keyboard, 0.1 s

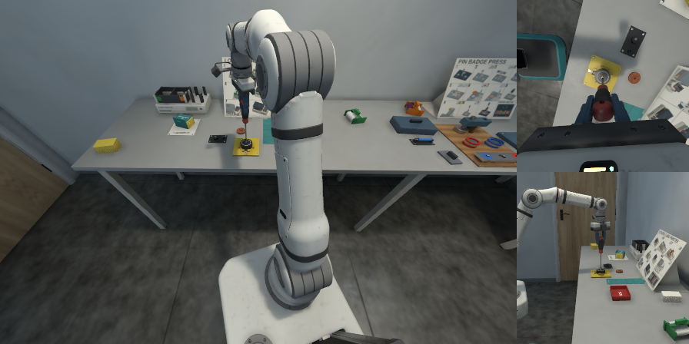R -56 356 636, -1 100 2, -43 -2 90, 31. Base. Camera 567, 0 76 65, 100 0 0

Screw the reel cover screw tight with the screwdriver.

> a1 q12 x31
